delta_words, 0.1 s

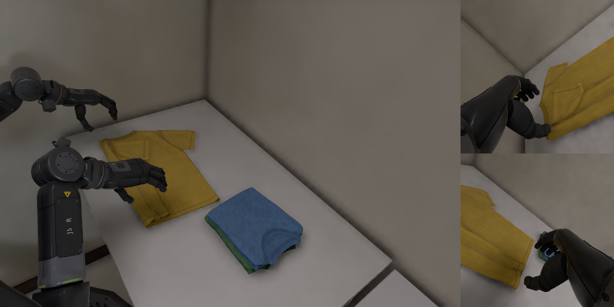R -171 561 512, 23 96 16, 78 -28 55, 61, tips 15 10 125, 21 85 126, 4 85 126, -12 86 122, -28 88 109. L -361 560 791, 23 96 16, -78 28 -56, 64, tips 15 -7 124, 21 -86 125, 4 -86 125, -13 -86 122, -28 -89 109. Base. Camera 682, 5 64 77, 100 -8 0

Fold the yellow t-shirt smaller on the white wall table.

R right 17 away 11 tipnear 1 tipleft 2 close 7t501506500i500497500m500497500r500498500l500499500 L right 26 down 1 away 10 tipnear 1 tipleft 2 close 2t501500500i500501500m501500500r500500500l500501500
